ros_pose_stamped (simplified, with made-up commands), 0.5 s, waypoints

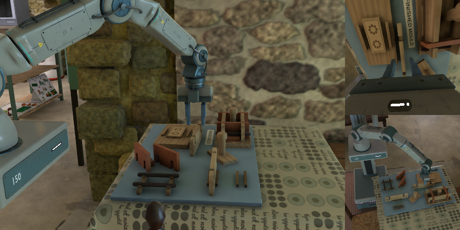R 501 500 832, 1 0 -100, 100 -5 1, 38. Camera 651 -784 1249, -17 94 -29, 99 17 -3
pose: {position: {x: 0.5009, y: 0.4998, z: 0.8316}, orientation: {x: 0.725, y: 0.689, z: 0.003, w: 0.002}}
gripper: {position: 0.0380}

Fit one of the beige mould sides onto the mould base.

pose: {position: {x: 0.5019, y: 0.4993, z: 0.7835}, orientation: {x: 0.725, y: 0.689, z: 0.001, w: 0.000}}
gripper: {position: 0.0240}
